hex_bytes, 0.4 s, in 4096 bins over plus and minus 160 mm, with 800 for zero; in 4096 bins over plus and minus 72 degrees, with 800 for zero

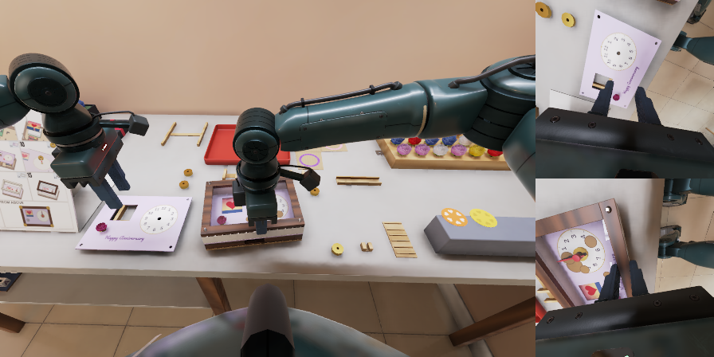R -14 387 270, 0 100 0, 12 0 -99, 17. L -285 325 295, 0 100 0, 12 0 -99, 36. Base. Head 0 44. Camera 456, 0 69 72, 100 0 0

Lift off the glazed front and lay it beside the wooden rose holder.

801804700800800800FF6800800800800800800AB8800800800800800
